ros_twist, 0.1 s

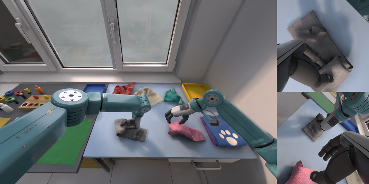R 464 -197 818, 0 0 -100, 21 98 0, 40, tips 15 19 124, 21 74 125, 4 75 126. L 476 84 747, 6 83 -56, 3 56 83, 7, tips 15 -30 125, 22 -52 126, 4 -52 125. Base. Head 0 43. Camera 177 0 1304, 73 0 -68, 0 -100 0

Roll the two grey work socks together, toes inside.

right_twist: {linear: {x: 0.000, y: 0.000, z: 0.000}, angular: {x: 0.00, y: 0.00, z: 0.00}}
right_gripper: {position: 0.040}
right_thumb: {thumb_x: 0.000, thumb_y: 0.000, thumb_z: 0.000}
right_index: {index_x: 0.000, index_y: 0.000, index_z: 0.000}
right_middle: {middle_x: 0.000, middle_y: 0.000, middle_z: 0.000}
left_twist: {linear: {x: -0.002, y: -0.003, z: -0.008}, angular: {x: 0.00, y: -0.01, z: -0.24}}
left_gripper: {position: 0.000}
left_thumb: {thumb_x: 0.000, thumb_y: 0.000, thumb_z: 0.000}
left_index: {index_x: 0.000, index_y: 0.000, index_z: 0.000}
left_middle: {middle_x: 0.000, middle_y: 0.000, middle_z: 0.000}
cmd_vel: {linear: {x: 0.000, y: 0.000}, angular: {z: 0.00}}
head: {pan: 0.00, tilt: 0.00}
